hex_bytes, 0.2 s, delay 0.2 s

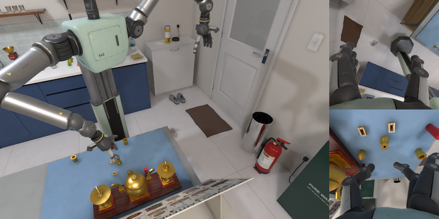R -296 777 592, 35 93 12, -34 1 94, 44, tips 0 -32 145, 23 99 132, 0 30 147, -23 102 129. L 226 388 1107, 0 100 0, -68 0 -74, 126, tips 0 76 145, 23 -74 147, 0 -74 147, -23 -74 147. Base. Camera 906, -2 63 78, 100 3 0

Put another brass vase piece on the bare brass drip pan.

8297FA867800800800A608008008008008008008008008008008008008047FF802800800800000800800800800800800800800800800800800800800800
